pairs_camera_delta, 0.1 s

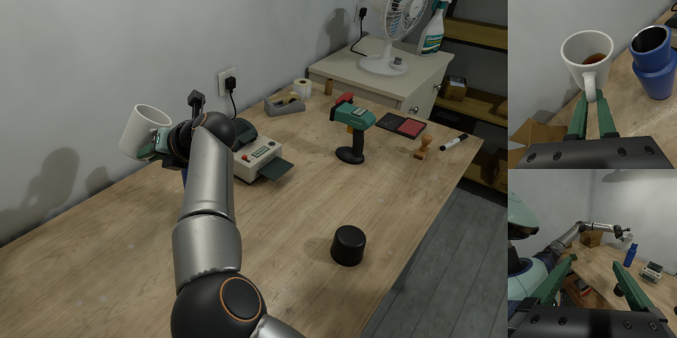R 502 10 385, -98 18 7, -7 -65 75, 80. L -212 -28 700, -66 11 74, 74 20 64, 14. Camera 672, 0 -78 -63

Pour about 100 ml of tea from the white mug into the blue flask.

R: position x=+0 y=+0 z=+0 | L: position x=-3 y=-18 z=+5 rotation rx=-0.4 ry=+0.3 rz=+3.6 grip=-14
